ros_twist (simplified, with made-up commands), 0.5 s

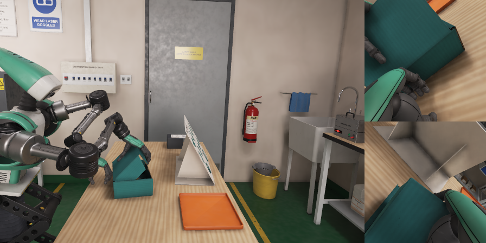R 526 -8 107, -4 -1 -100, 100 3 -4, 96, tips 14 -29 115, 21 107 124, 4 105 126, -13 100 122, -29 104 102. L 363 -37 25, 0 0 -100, -100 -1 0, 40, tips 15 -19 124, 21 -74 126, 4 -75 126, -13 -74 122, -28 -77 110. Base. Camera 463 -1232 546, 22 95 -20, 97 -22 3

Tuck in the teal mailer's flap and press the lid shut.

right_twist: {linear: {x: 0.058, y: 0.000, z: 0.005}, angular: {x: 0.00, y: -0.22, z: -0.01}}
right_gripper: {position: 0.085}
right_thumb: {thumb_x: 0.001, thumb_y: 0.015, thumb_z: 0.002}
right_index: {index_x: 0.000, index_y: 0.000, index_z: 0.000}
right_middle: {middle_x: 0.000, middle_y: 0.000, middle_z: 0.000}
right_ring: {ring_x: 0.000, ring_y: 0.000, ring_z: 0.000}
right_little: {little_x: 0.000, little_y: 0.000, little_z: 0.000}
left_twist: {linear: {x: 0.000, y: 0.000, z: 0.000}, angular: {x: 0.00, y: 0.00, z: 0.00}}
left_gripper: {position: 0.040}
left_thumb: {thumb_x: 0.000, thumb_y: 0.000, thumb_z: 0.000}
left_index: {index_x: 0.000, index_y: 0.000, index_z: 0.000}
left_middle: {middle_x: 0.000, middle_y: 0.010, middle_z: -0.002}
left_ring: {ring_x: 0.000, ring_y: 0.000, ring_z: 0.000}
left_little: {little_x: 0.000, little_y: 0.000, little_z: 0.000}
cmd_vel: {linear: {x: 0.000, y: 0.000}, angular: {z: 0.000}}
